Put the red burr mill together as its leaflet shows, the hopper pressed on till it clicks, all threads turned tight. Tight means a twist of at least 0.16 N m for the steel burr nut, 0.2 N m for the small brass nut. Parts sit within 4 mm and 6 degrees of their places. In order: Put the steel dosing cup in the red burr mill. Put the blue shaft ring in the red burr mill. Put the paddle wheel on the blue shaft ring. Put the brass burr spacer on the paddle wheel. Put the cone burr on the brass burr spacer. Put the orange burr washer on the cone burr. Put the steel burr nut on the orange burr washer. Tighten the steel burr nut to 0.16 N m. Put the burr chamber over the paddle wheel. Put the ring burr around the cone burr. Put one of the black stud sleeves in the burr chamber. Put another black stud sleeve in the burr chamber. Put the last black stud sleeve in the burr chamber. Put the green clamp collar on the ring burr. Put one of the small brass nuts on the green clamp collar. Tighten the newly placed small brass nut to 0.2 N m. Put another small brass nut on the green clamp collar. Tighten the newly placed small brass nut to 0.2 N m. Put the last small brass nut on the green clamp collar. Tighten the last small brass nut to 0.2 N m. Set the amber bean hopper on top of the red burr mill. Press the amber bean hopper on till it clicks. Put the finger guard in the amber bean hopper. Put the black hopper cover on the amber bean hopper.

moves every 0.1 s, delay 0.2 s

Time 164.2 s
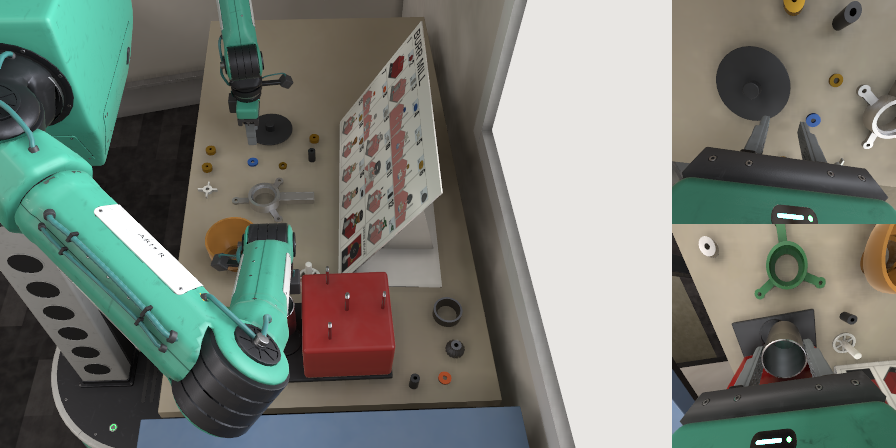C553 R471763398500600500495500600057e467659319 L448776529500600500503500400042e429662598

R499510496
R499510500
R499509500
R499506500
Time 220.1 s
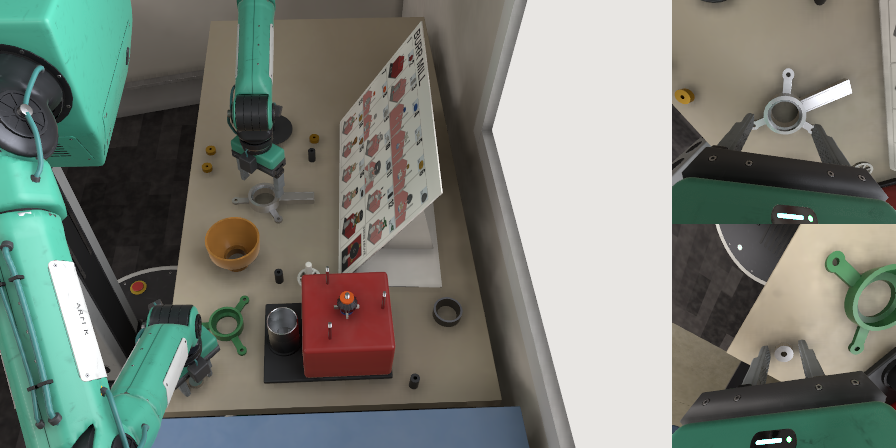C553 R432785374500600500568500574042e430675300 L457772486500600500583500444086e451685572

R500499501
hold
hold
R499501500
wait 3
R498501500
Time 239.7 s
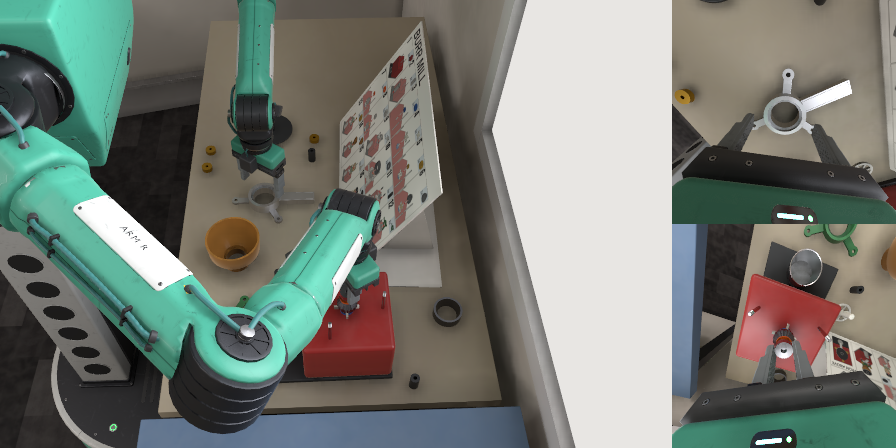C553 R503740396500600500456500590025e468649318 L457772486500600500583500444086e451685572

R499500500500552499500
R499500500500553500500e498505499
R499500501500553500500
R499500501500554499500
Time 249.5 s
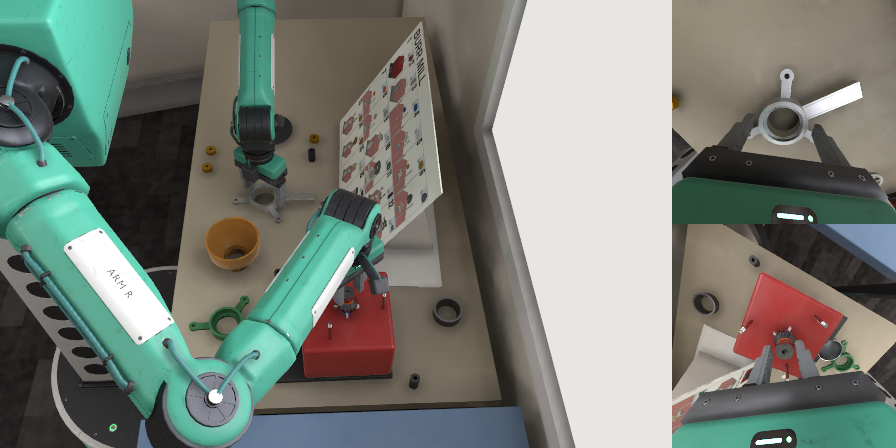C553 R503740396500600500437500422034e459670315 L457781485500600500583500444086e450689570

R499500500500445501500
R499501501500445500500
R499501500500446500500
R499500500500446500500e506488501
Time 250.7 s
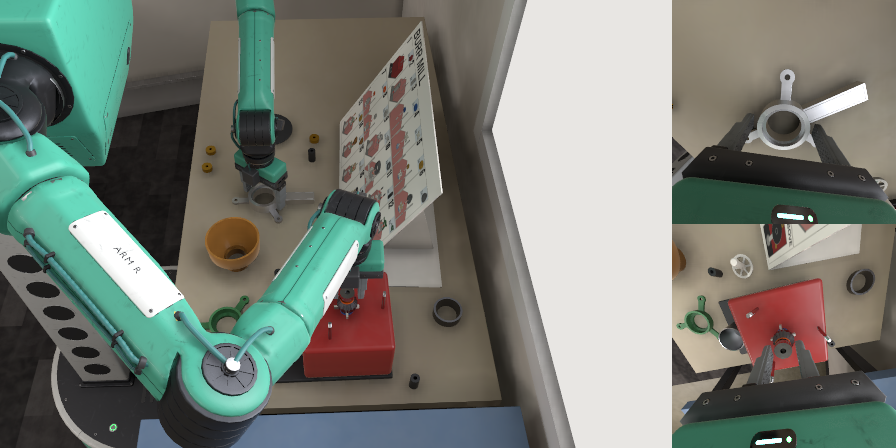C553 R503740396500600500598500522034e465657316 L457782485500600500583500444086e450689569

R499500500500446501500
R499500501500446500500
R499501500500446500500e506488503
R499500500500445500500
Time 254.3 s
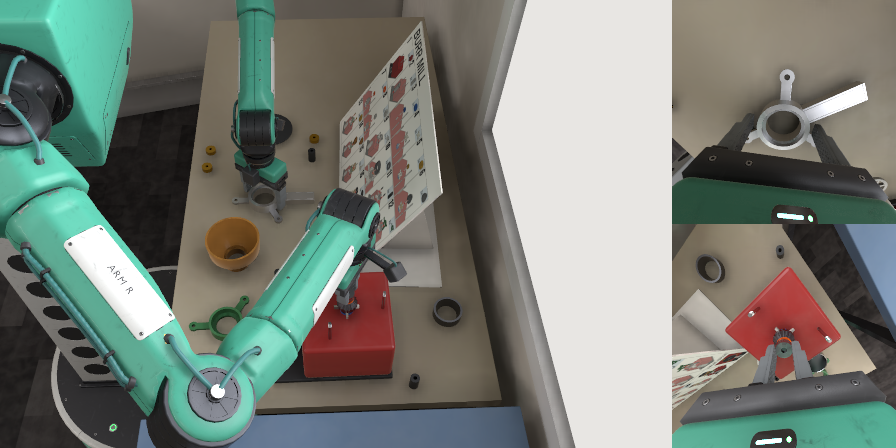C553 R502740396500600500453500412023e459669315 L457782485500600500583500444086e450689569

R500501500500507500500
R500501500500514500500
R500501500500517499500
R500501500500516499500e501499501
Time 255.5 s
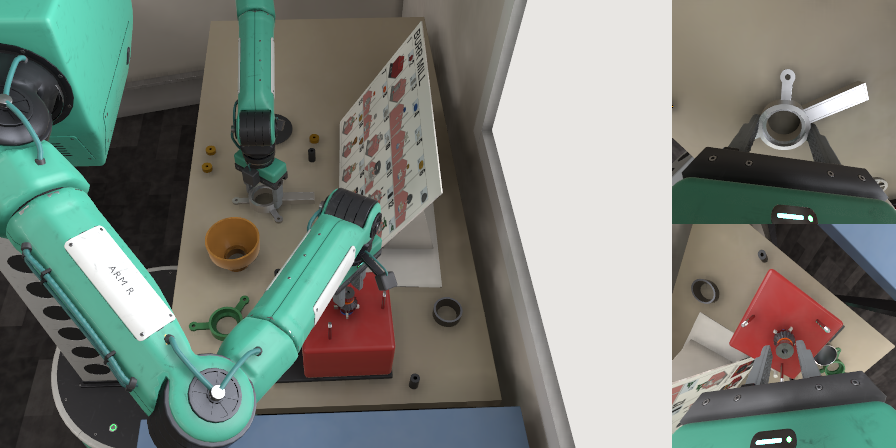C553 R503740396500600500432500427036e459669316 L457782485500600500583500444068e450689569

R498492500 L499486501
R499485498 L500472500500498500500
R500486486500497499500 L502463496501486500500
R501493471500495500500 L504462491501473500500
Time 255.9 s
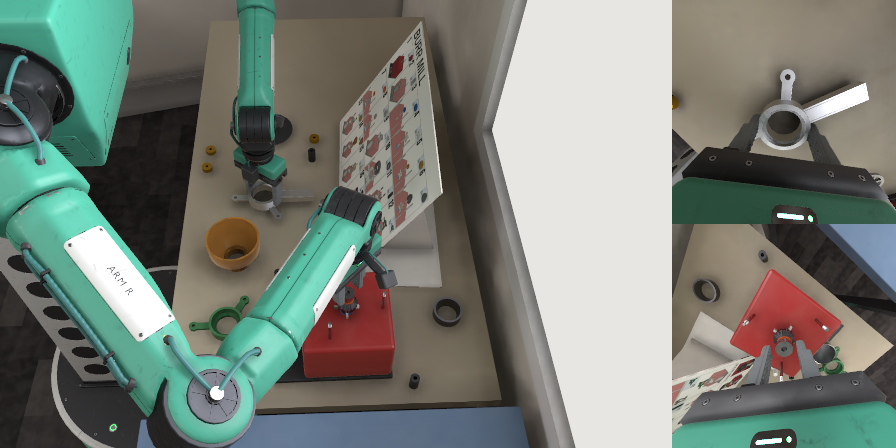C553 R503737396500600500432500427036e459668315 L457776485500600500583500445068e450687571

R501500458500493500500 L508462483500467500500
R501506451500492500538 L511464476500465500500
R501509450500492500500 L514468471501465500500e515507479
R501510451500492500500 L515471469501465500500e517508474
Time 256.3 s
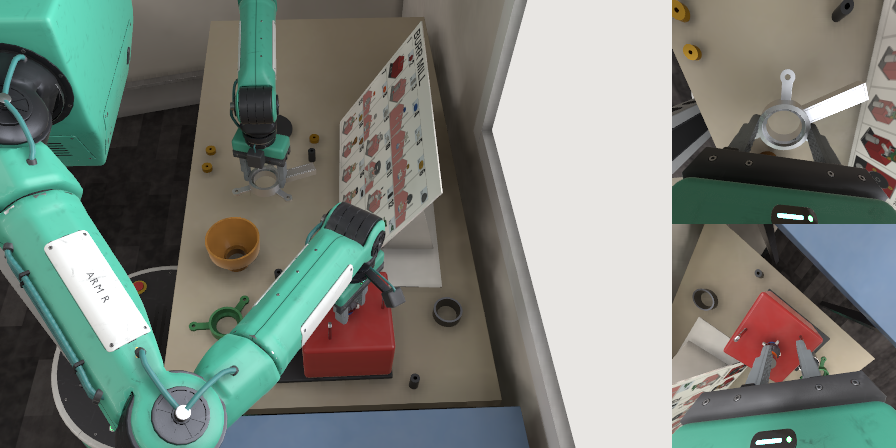C553 R504736379500600500440500420049e450663305 L461759479500600500599500488068e451687569

R501510451500492500500 L517474467500464499500
R501510451499492500500 L517477465500464499500
R500510459499493500500 L517480464500465500500
R500509469500495500500 L518481463500464500500
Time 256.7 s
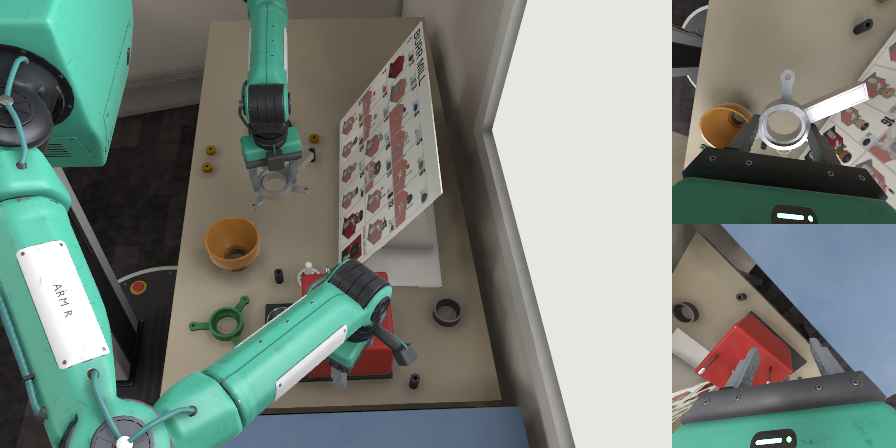C553 R505740358500600500450500413074e439658297 L468748464500600500591500541068e458693556

R500505484500497500500 L519483463500464499500
R500501496 L519484463500465499500
L519486463500465500500e515501457
L519487462500464500500e520491459
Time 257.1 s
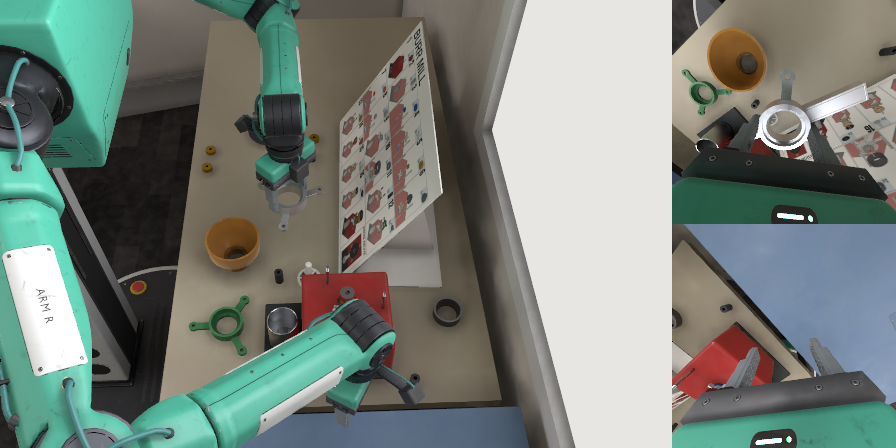C553 R506743349500600500455500411074e435657295 L477740447500600500557500582068e463698538

L519487460500464500500e523484459
L519489461500465499500e517489458
L519490460500464499500e513490457
L519491461500464500500e511488458
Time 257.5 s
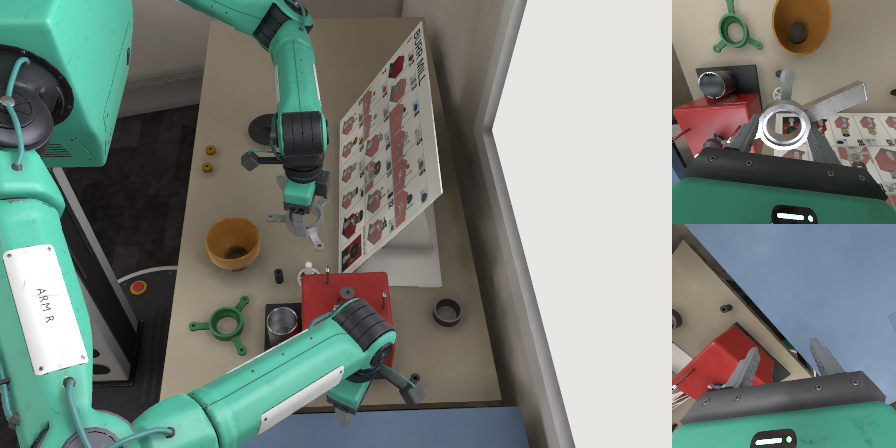C553 R506743349500600500455500411074e435657295 L486734430500600500506500600068e471694521

L520492461500465500500e507490456
L520494460500464500500
L519495460500464499500
L519496460500465499500e503484456
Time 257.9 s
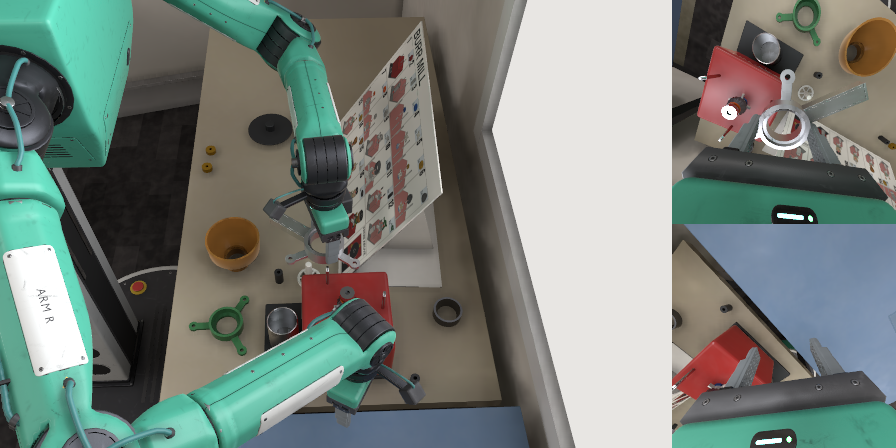C553 R506742349500600500454500411074e435657295 L495731412499600500453499588068e473691502

L516498466500470499500e504481463
L514499474500476499500
L507500486499486500500
L501500496499495500500
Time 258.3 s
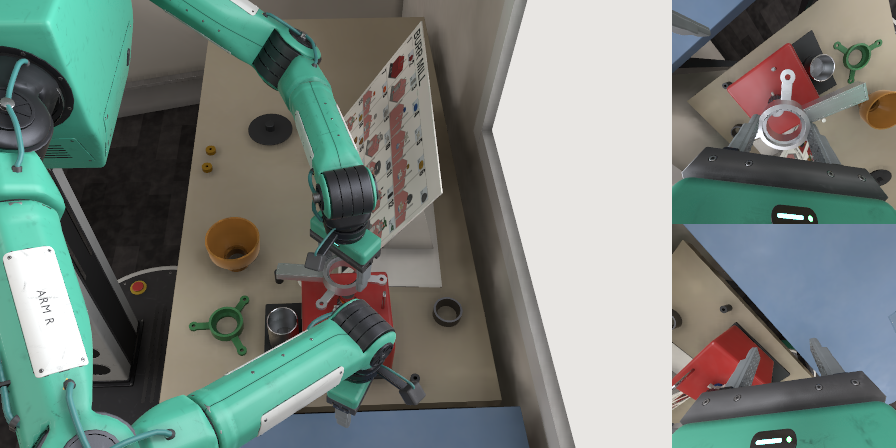C553 R506743349500600500454500411074e435657295 L503730397500600501419499558068e473686485

L499500502
hold
hold
hold
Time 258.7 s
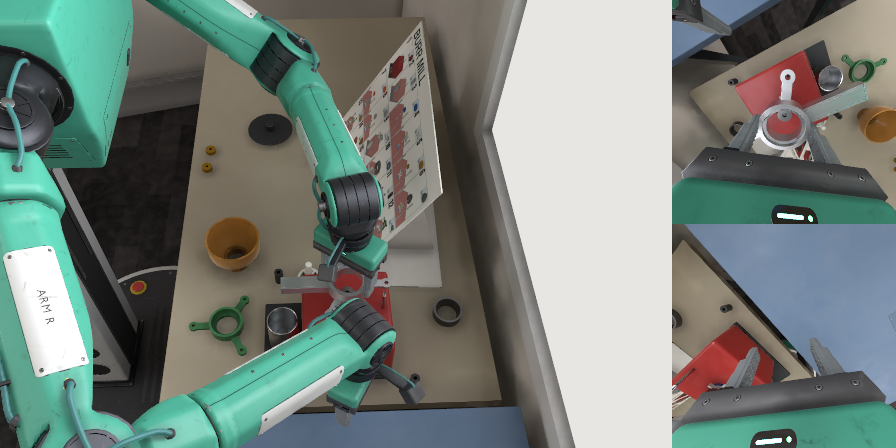C553 R506742349500600500455500411074e435657295 L503730396500600500416500555068e473686484

hold
L499500502
hold
hold
hold
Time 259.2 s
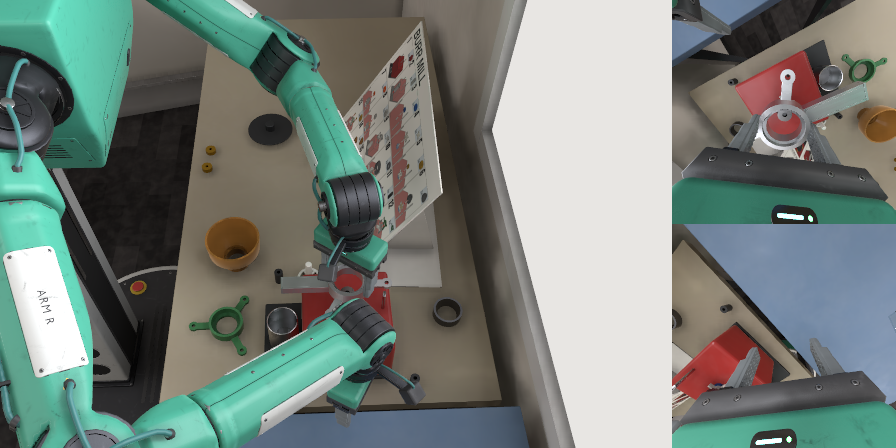C553 R506742349500600500454500411074e435657295 L503730396500600500416500555068e473686484

L499507502
L498514502
L498515502
L499512502
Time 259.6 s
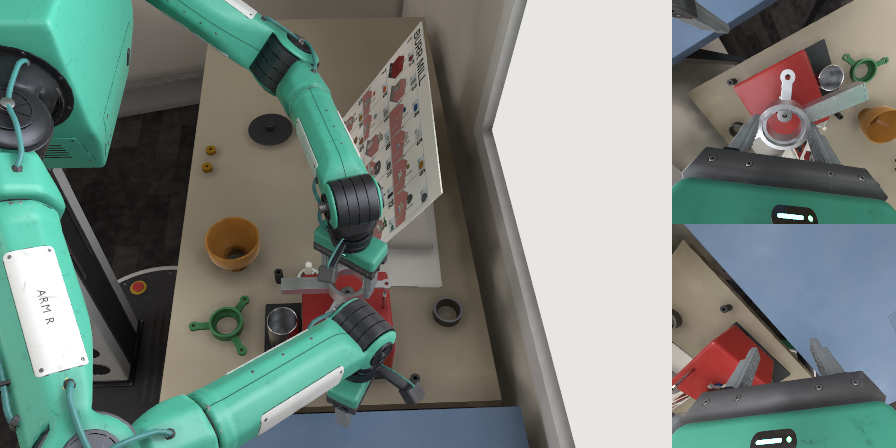C553 R506742349500600500454500411074e435657295 L503733396500600500416500555068e473687484

L499509501
L499507501
L498504501
hold
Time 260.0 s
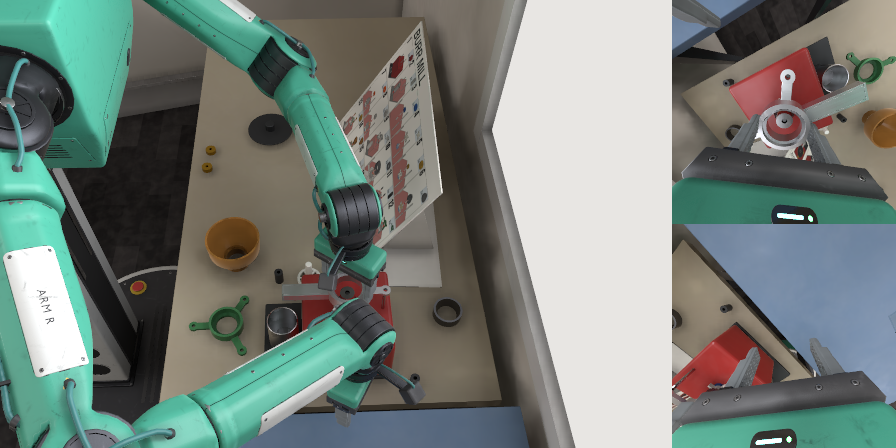C553 R506742349500600500454500411074e435657295 L503738396500600500416500555068e472688484

L499500501
hold
L499500501
L499504501500498500500
L499507501500497500500
L499506501500501500500
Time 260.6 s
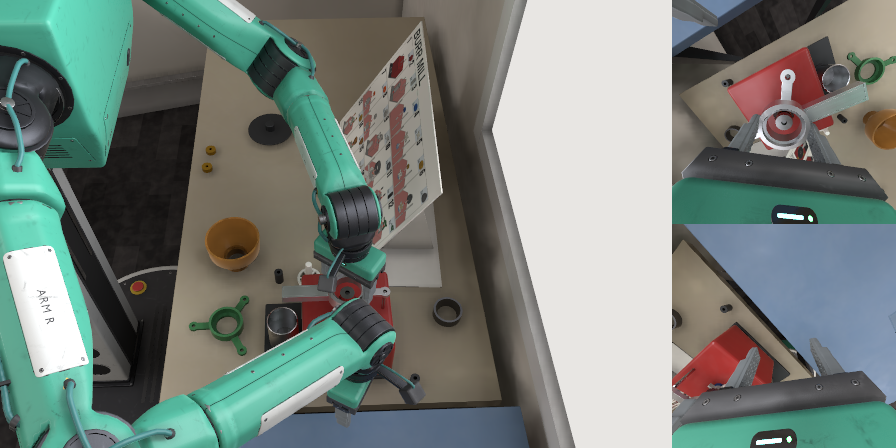C553 R506742349500600500454500411074e435657295 L503738396500600500416500555068e471689484

L499503502500505500500
L499503501500501500500
L499502502500495500500
L499502501500498500500
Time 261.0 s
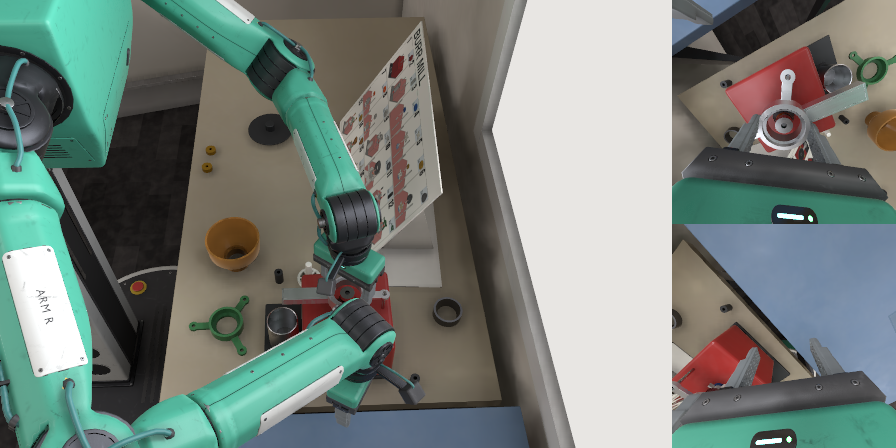C553 R506742349500600500454500411074e435657295 L503740396500600500417500556068e471689484

L499502502500501500500
hold
L499501501
L499500501500500500500
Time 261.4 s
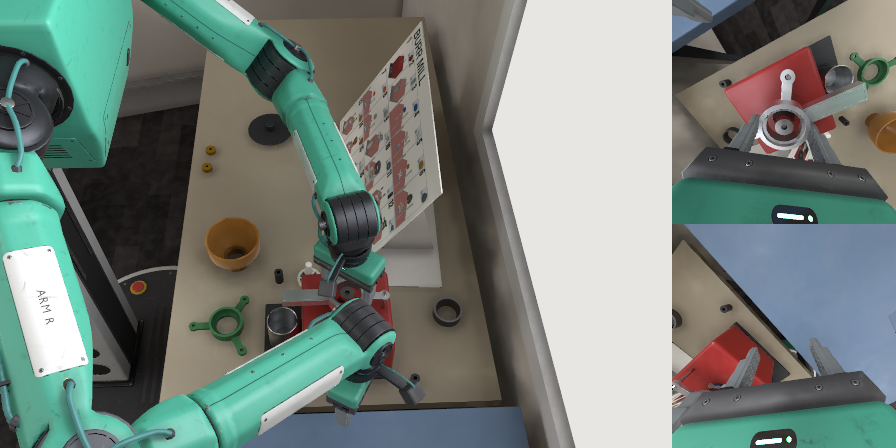C553 R505742349500600500454500411074e435657295 L503741396500600500416500555068e471690484

L499500501
L499501501
L499507501
L499514501
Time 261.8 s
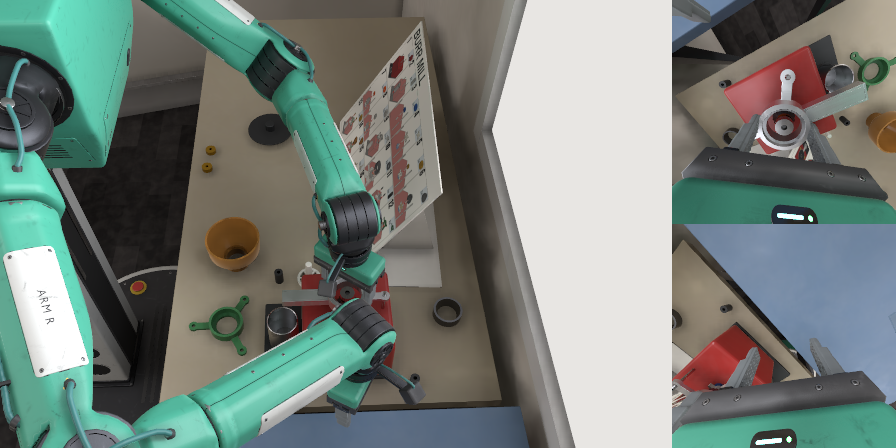C553 R506742349500600500454500411074e435657295 L503742396500600500417500555068e471690484

L499518501
L499517501
L499513501
L499508501
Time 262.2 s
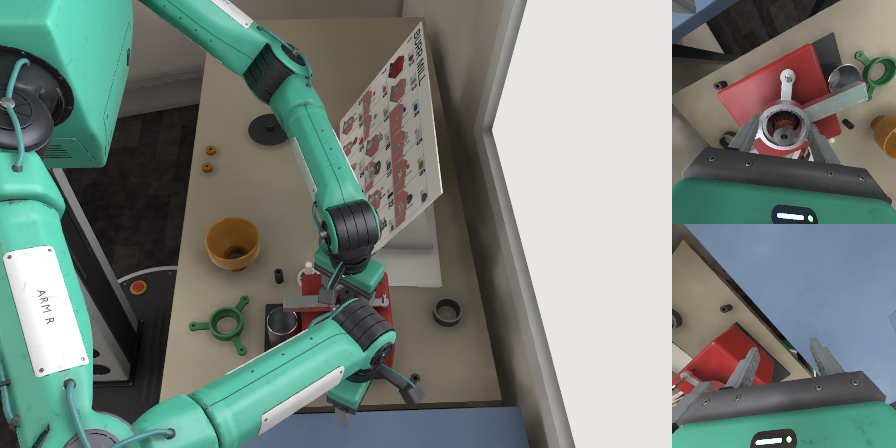C553 R506742349500600500454500411074e435657295 L503749396500600500417500555068e469692483

hold
hold
hold
L499501501500500500514
hold
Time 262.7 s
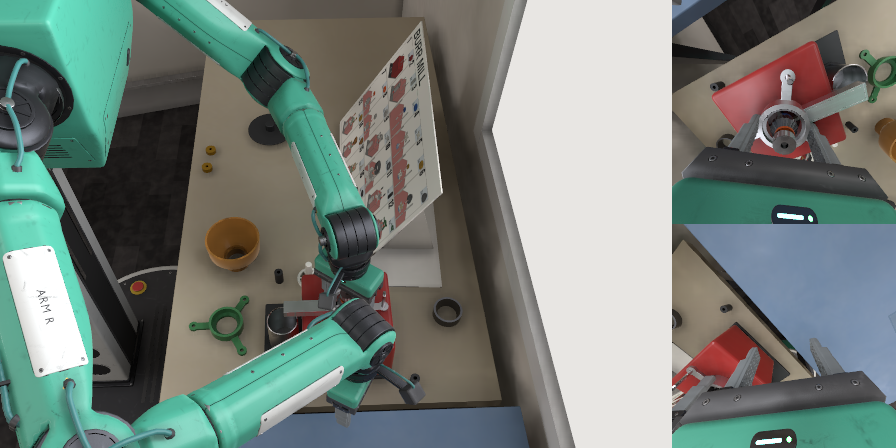C553 R506742349500600500454500411074e435657295 L503751396500600500417500555068e468692483

hold
hold
R505500507500503500500 L499492501
R516500520500509500500e522505512 L499478501
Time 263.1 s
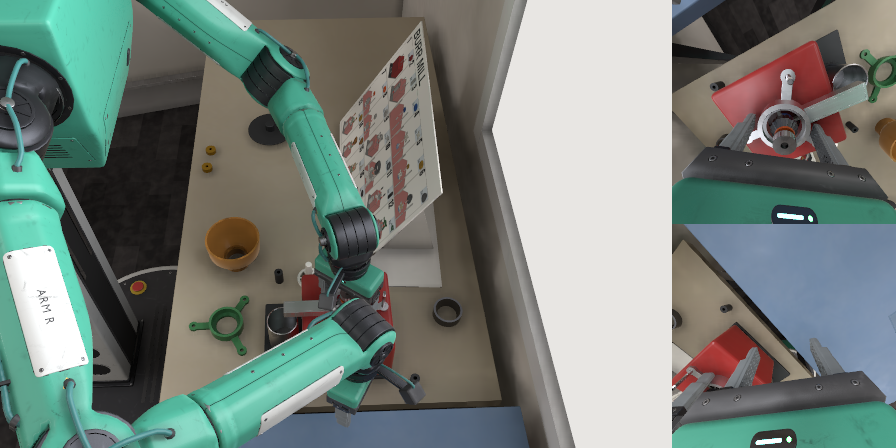C553 R506742349500600500454500411074e435657295 L503751396500600500417500555082e468692483

R527501531500514500500 L499469501
R534503539500517499500 L500466502
R535507541499518499500 L491472508499506500500
R534509541499518499500 L475482517499517501500
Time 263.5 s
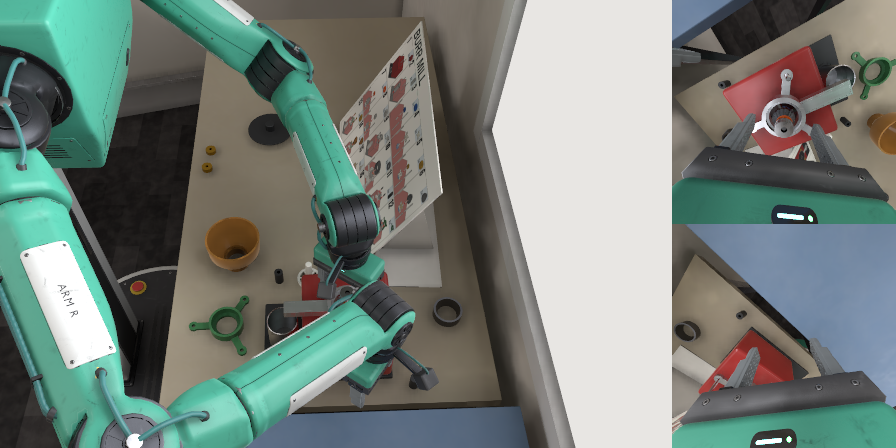C553 R516743361500600500438500421074e447662303 L503739396500600500416500555082e471689484

R533511542500519499500 L464495526499526501460
R532514542500519500500 L459509532499529502460e497514537
R532517541500518500500 L459519535499530503460
R531519540500518499500 L461525536499530503479
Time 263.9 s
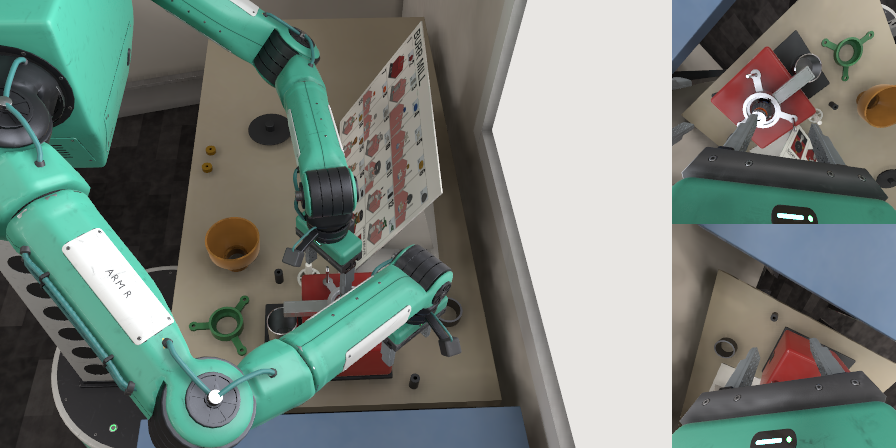C553 R531748379499600500419499442074e463670320 L490736406499600498439501579055e472692498

R530522539500519499500 L464530536499530503500
R529525539500519499500 L467535536499530503500
R527527539500518499500 L472540534499530503500
R525530538499518499500 L478544530500530502500
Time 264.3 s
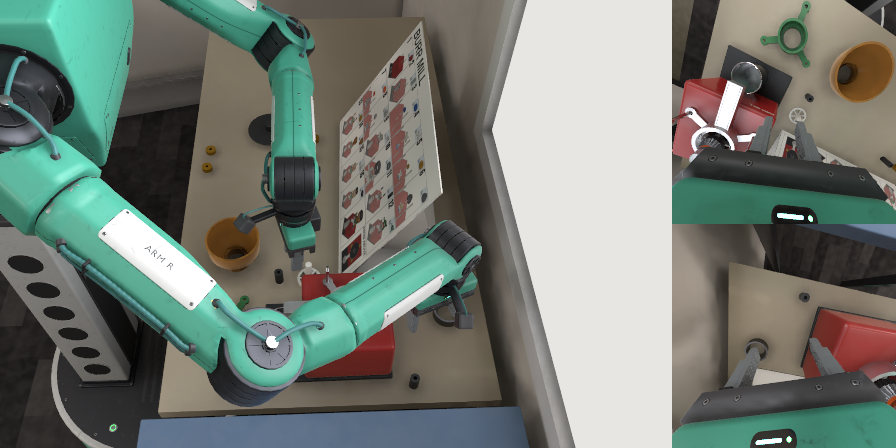C553 R545757396499600500406499467074e474678340 L475748421494600499480500598034e469697514

R520531532499517499500 L484544522500527502500
R514530524500514499500 L491540513500523502500
R508523514500510499500 L495530507500516502500
R503511505 L497514503500507501500
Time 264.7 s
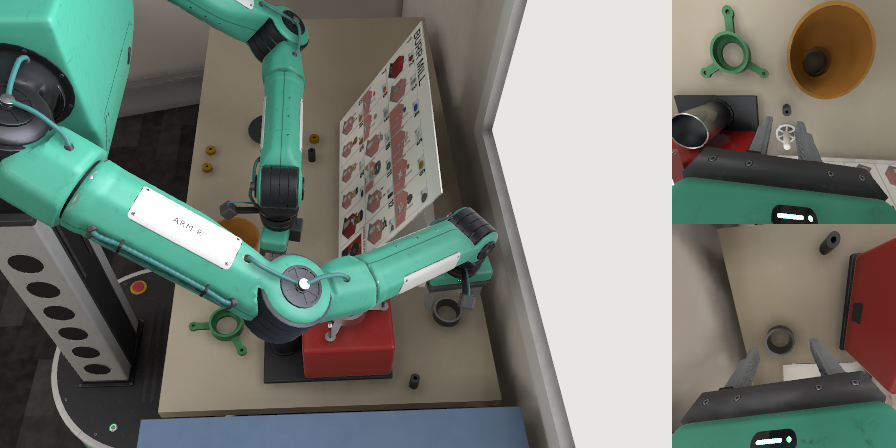C553 R554770410499600500400499491074e480684363 L468767431491600502521500598034e466700521

hold
hold
hold
R499509501500500499500
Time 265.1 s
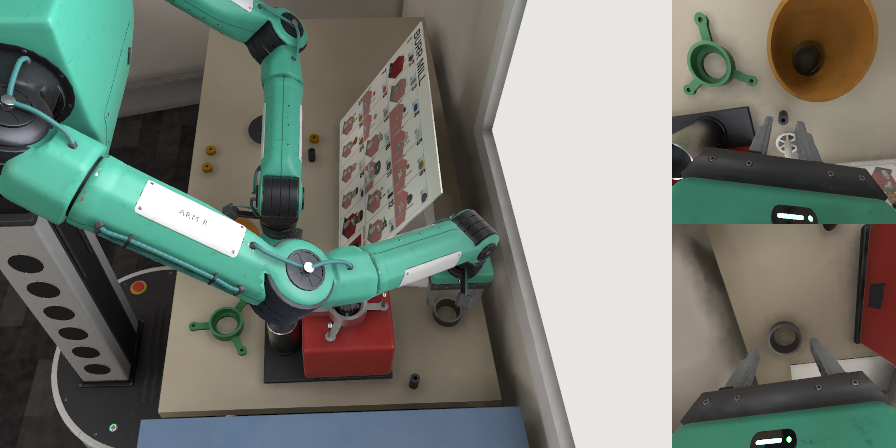C553 R555773412499600500400499495074e480685366 L467770431490599503527500596034e466700521

R498518501
R497518501
R498513500
R499510500
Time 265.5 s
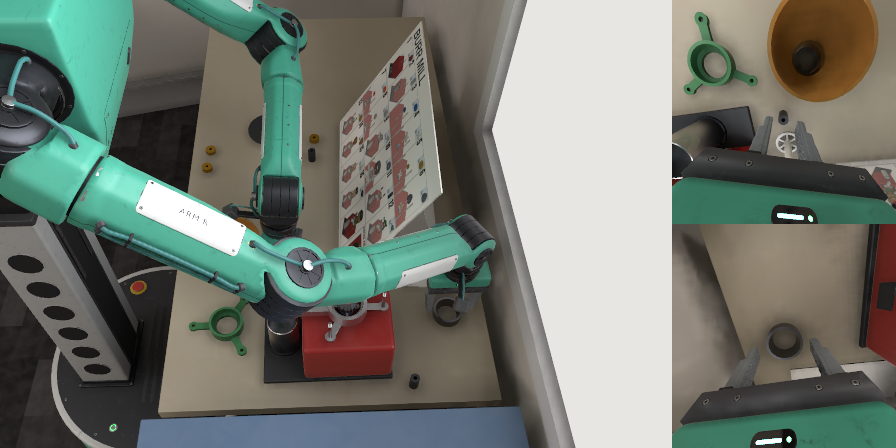C553 R554778412500600500400500495074e479687370 L468770431490599503527500596034e466700521

R499509500
R499506500
R499502500
hold
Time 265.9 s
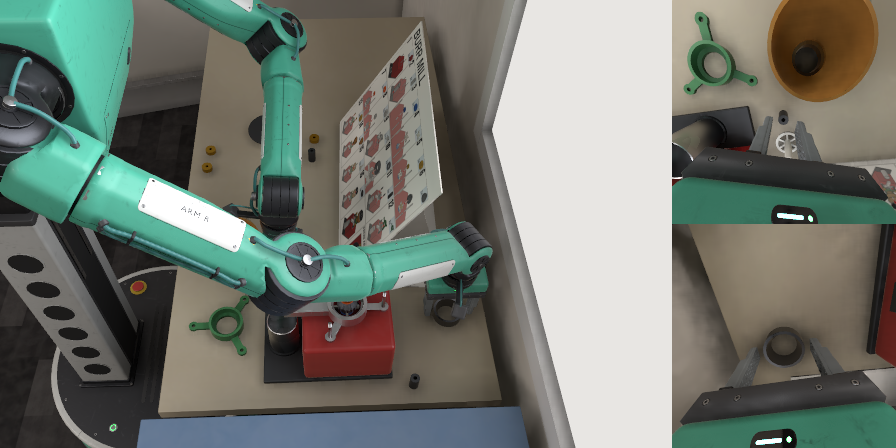C553 R555782412500600500400500495074e479689372 L468770431490599503527500596034e466700521

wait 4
R499499501
hold
hold
hold
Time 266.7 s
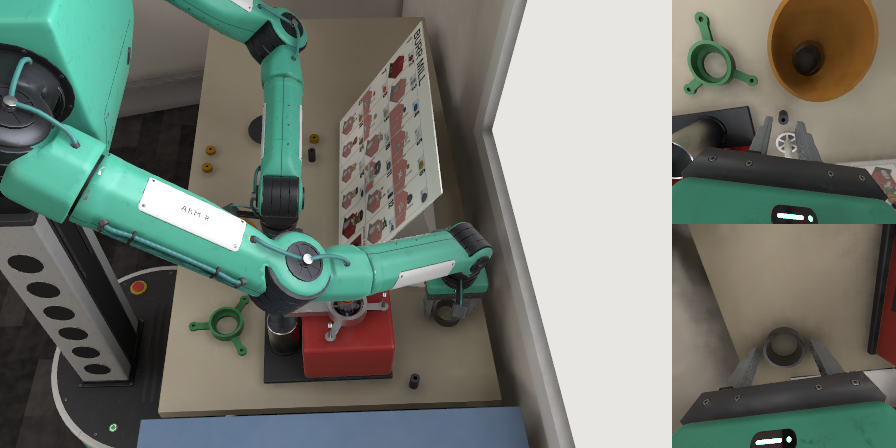C553 R555782412500600500400500495074e479688372 L468770431490599503527500596034e466700521

R499500500500500500472
hold
hold
hold
R499492500
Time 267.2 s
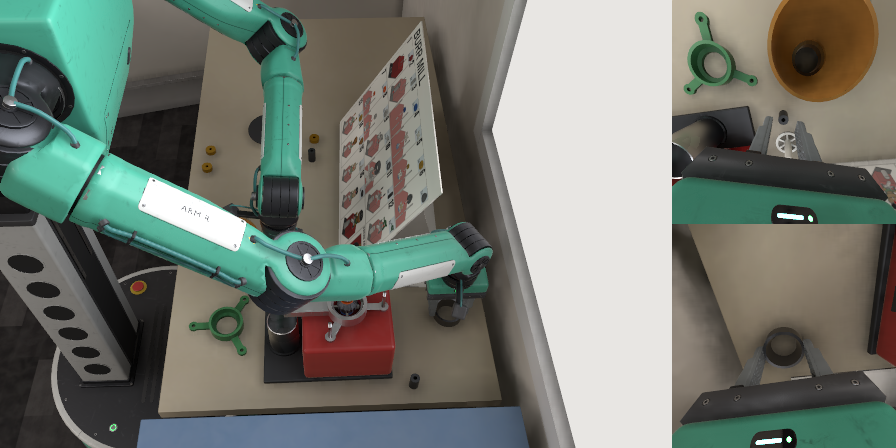C553 R555782412500600500400500495056e479688373 L468770431490599503527500596034e466700521

R499478500
R497466496500498500500
R492461490500494500500
R486459485500491500500
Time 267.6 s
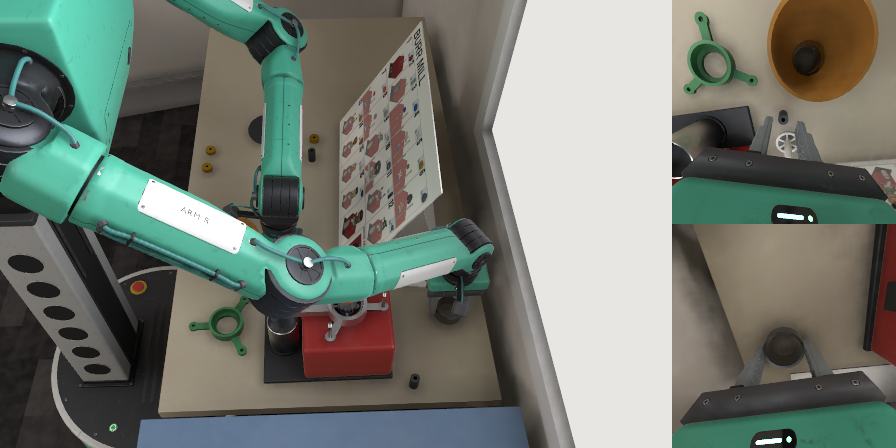C553 R555775412500600500400500495056e479685365 L468770431490599503527500596034e466700521

R482458482500489500500
R478458482500489501500
R475459483500489501500
R473459485500488501500e491478463
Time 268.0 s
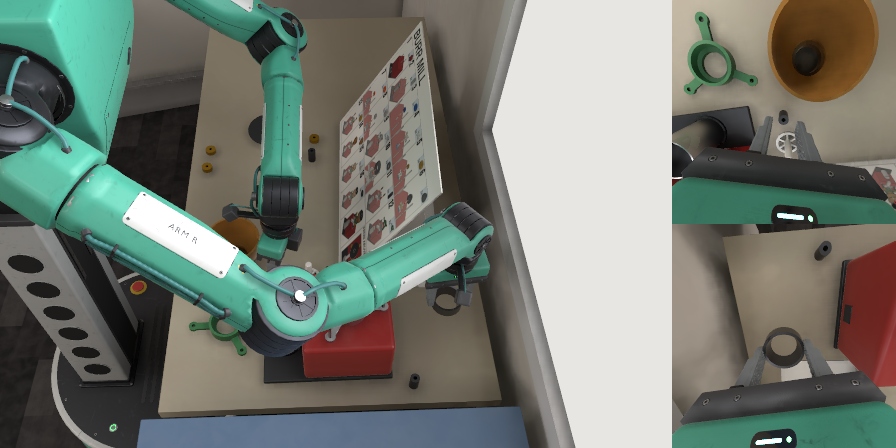C553 R548758405501600500402501481056e477678346 L468770431490599503527500596034e466700521

R470461487500488501500e490478465
R467463489500489501500
R463466491500489501500
R460469493500489500500
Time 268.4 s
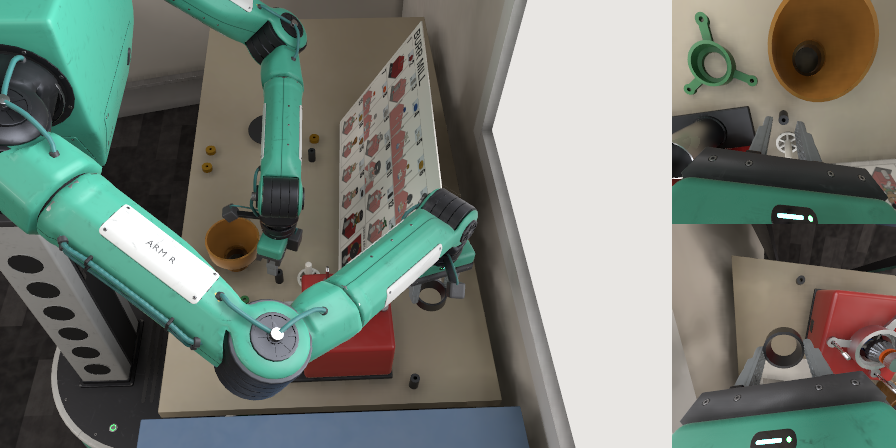C553 R537741398501600500407501464056e472670330 L468770431490599503527500596034e466700521

R456473496500489501500
R453480499500489501500
R452488503500489501500
R457500505500490501500
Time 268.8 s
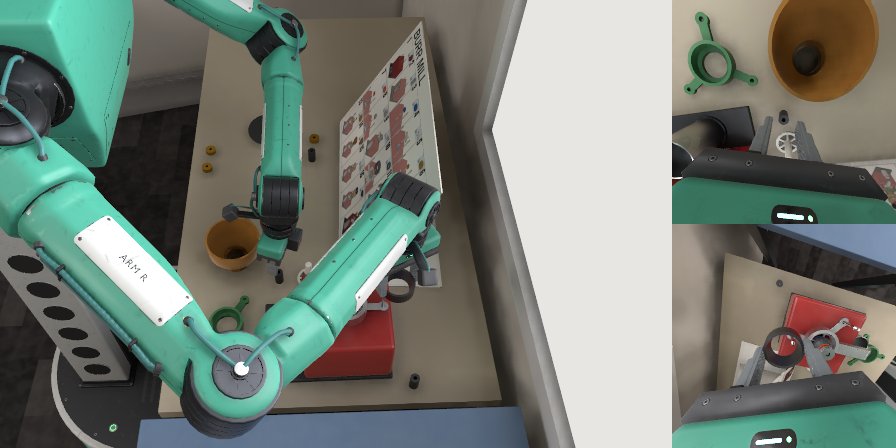C553 R519728395501600500414501450056e464664318 L468770431490599503527500596034e466700521

R468512505500491501500
R481515504500494501500
R493508502
R498502501
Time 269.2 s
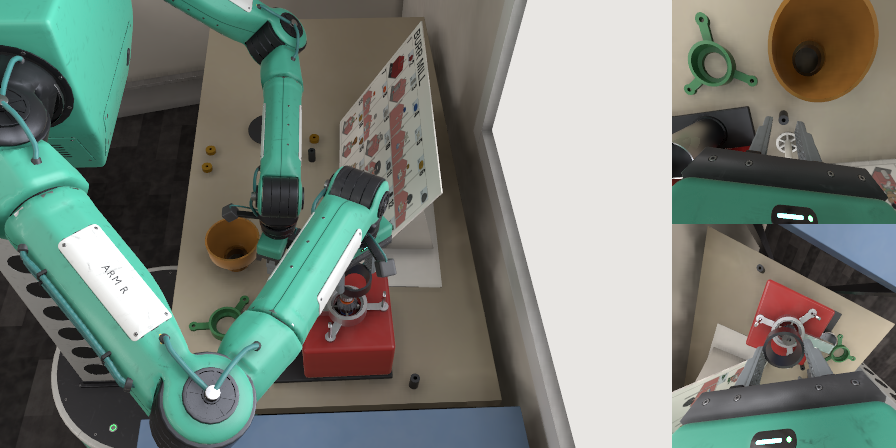C553 R503729396500600500422500438056e459666314 L468770431490599503527500596034e466700521

hold
hold
hold
R499511501e501501502 L501511500
R499522502e501505504 L502521500
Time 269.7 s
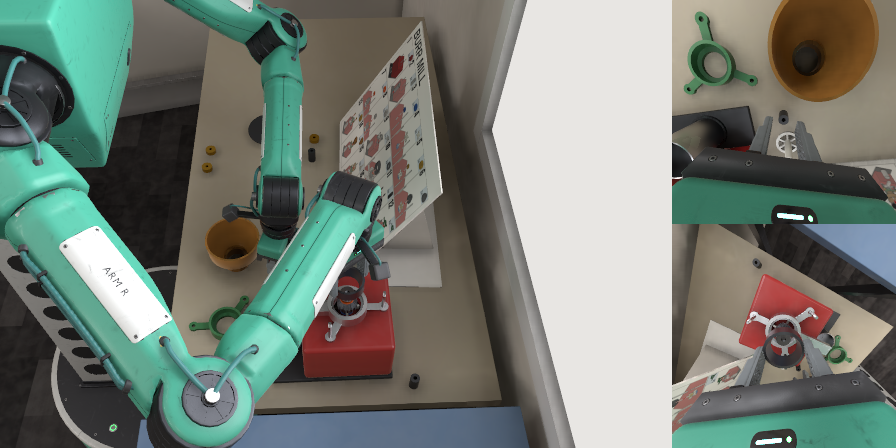C553 R502730396500600500422500437056e459666314 L468770431490599503527500596034e466700521

R499527502e501509505 L501530501
R500525502 L500532501
R499519501500500499500 L499525501
R499512501 L499514500
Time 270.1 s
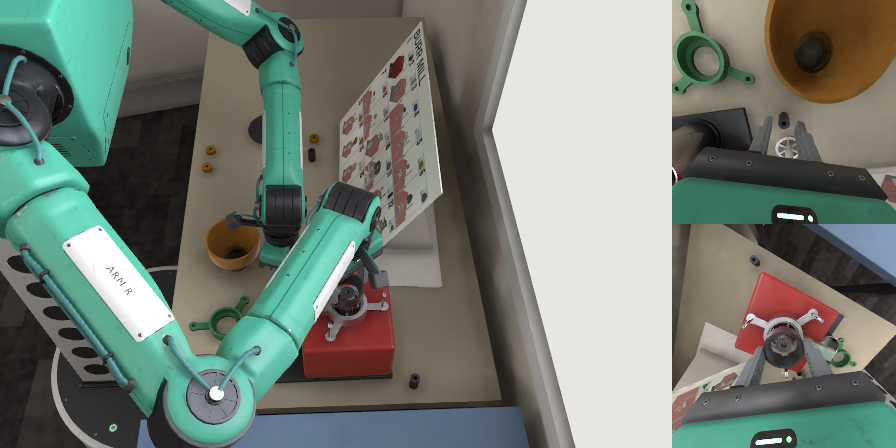C553 R502740397499600500422500437056e459670316 L469780431490599503527500596034e463704519

R498510500 L500506501
R499509501 L499502501
R500506501
hold
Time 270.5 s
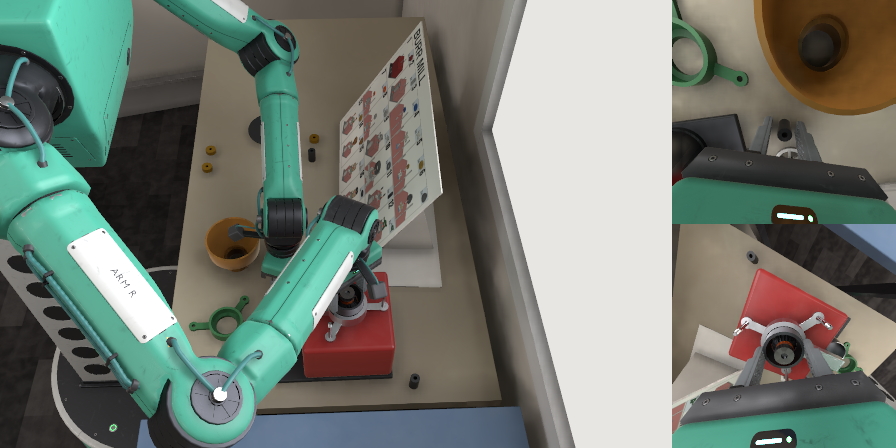C553 R502745396500600500422500437056e459672316 L468785431490599503527500596034e462705518

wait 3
L499501501
L499500501
hold
hold
L500499501
hold
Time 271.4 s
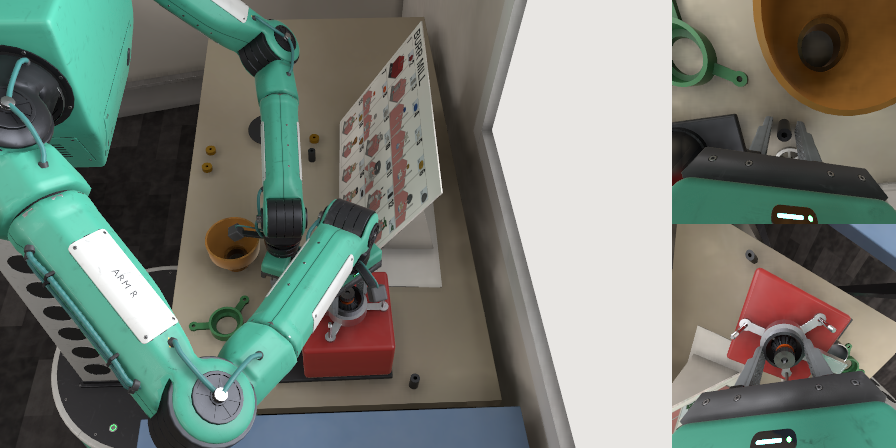C553 R503746397500600500422500437056e459672316 L468785431490599503527500596034e462705518

hold
hold
R499500501500500500512 L499501500500500500474
hold
L499500501
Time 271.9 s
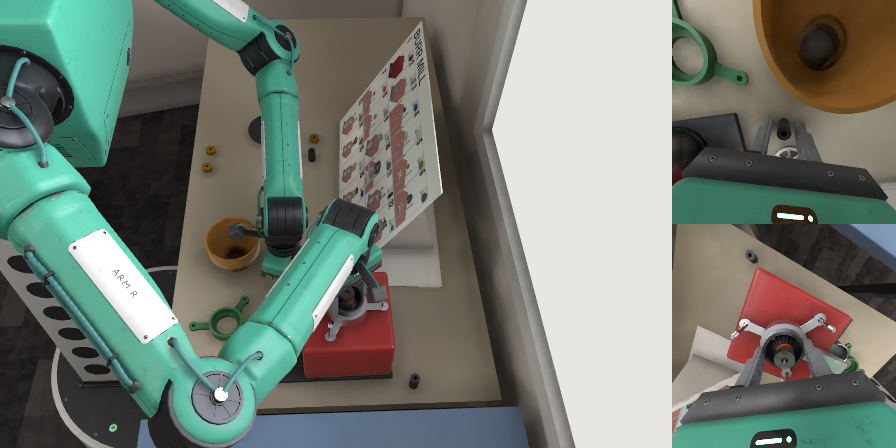C553 R503746397500600500422500437060e459672316 L469784431490599503527500596023e462705518

hold
R499489501 L499493501
R499470501 L499479501
R507465495500498500500 L501466500500497499500
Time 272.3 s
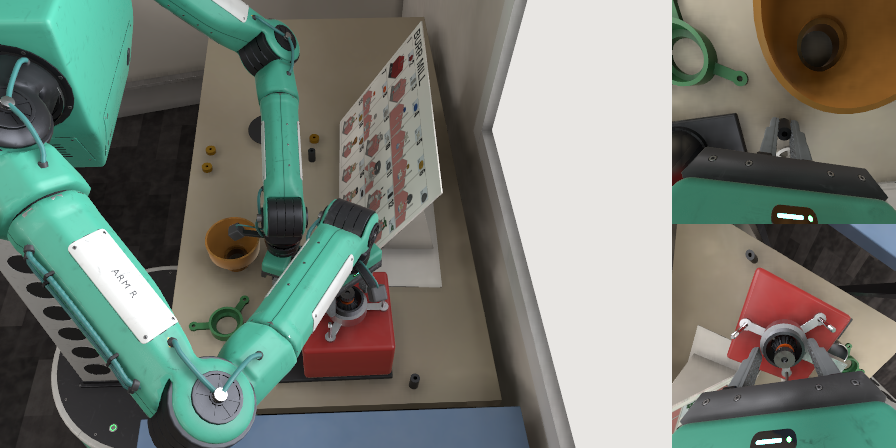C553 R502744397500600500422500437068e459671316 L468783431490599503527500596016e462704519

R521479484501494502500 L503459499500492500500
R533496476503491503466 L507455497500488500500
R537509473503490503500 L514453494500486500500
R535518474503490503500 L520455491501486501500
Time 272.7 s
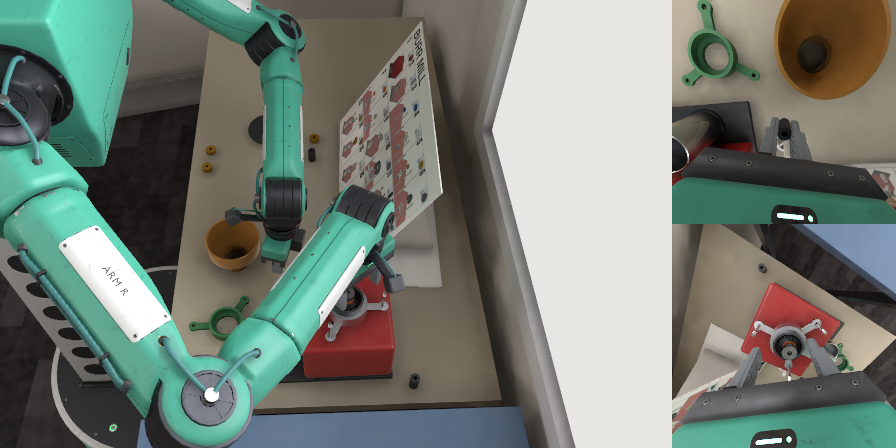C553 R511735391498600502427500431062e459666314 L470766430491600501516500599016e466700521

R532525477503490503500 L525458488501486501500
R529531479502490503500e511505513 L529461484500485500500
R526536482502490503500 L531465481500485499500
R522540484502490503500 L534468479500485499500
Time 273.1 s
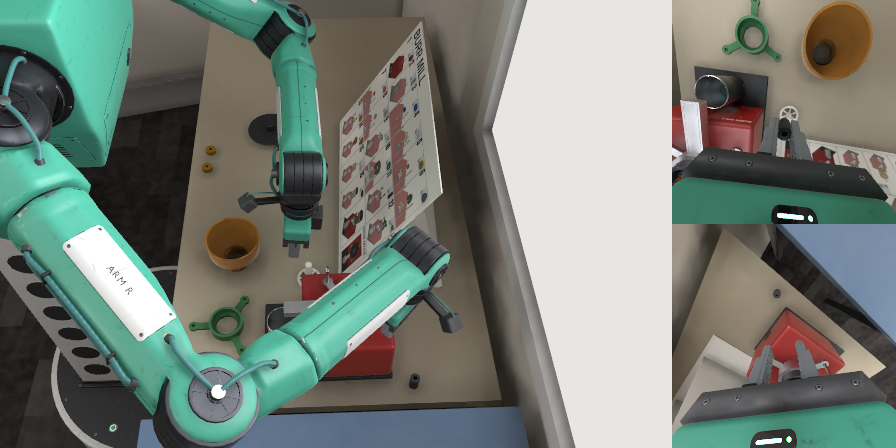C553 R526745380492599506439500421034e462668317 L481747425490599499494500600016e472693517

R517544487502490503500 L536473477500485500500
R511542491502491502500 L538478474500486500500
R505536496501493502500 L538483471500486499500
R501525499500495501500 L538487469499485499500
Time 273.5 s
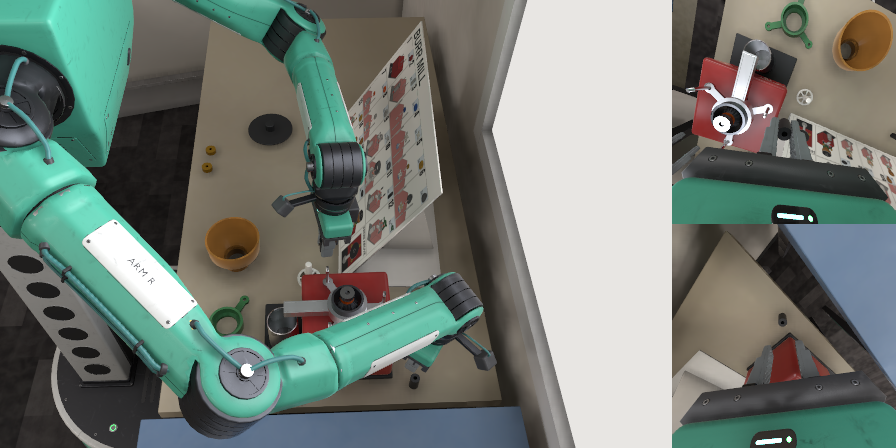C553 R534763374486599508451500413034e466675326 L497734414490599498472499596016e477686505

R499511501500498500500 L538492468499485499500
L534499470500487499500
R499500501 L526506475500489499500
L516508483499493499500
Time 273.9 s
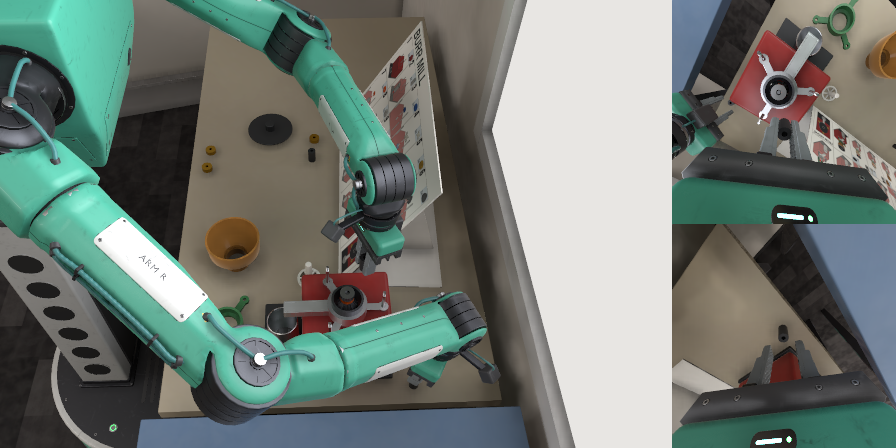C553 R535769373484598508455500411034e467678330 L514731401490599496452499588016e478679487

L507505494499497499500
hold
L499501503500500499500
hold
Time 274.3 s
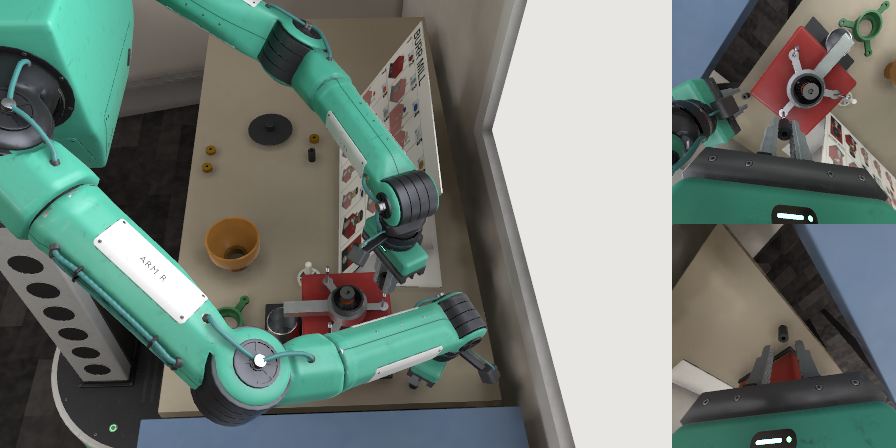C553 R535769374484598508454500411034e467678330 L519733396491599494446500584016e477677481

R499505500499500498500 L500504501
R499514501497500494500 L502509503
R498523502496500493500 L503512504
R498530502 L501511503
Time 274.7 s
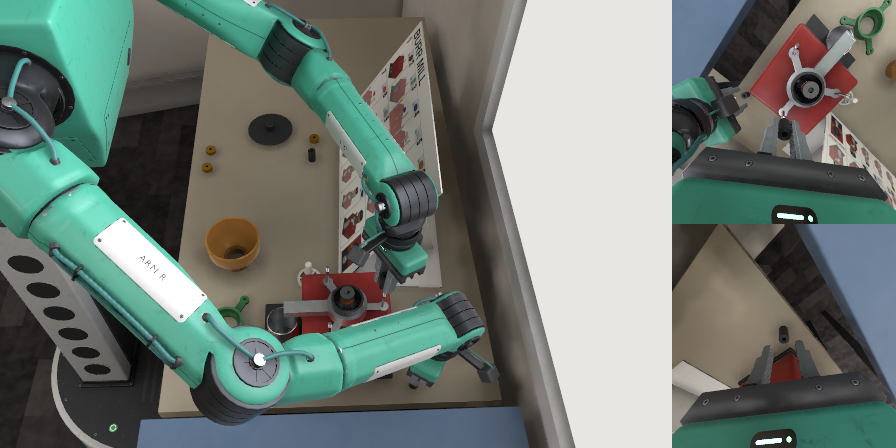C553 R535772374488599506454500411034e467679330 L519735397492600495446500584016e477677481

R499529501 L499509502
R499519500 L499509501
R499509501 L499507501
hold
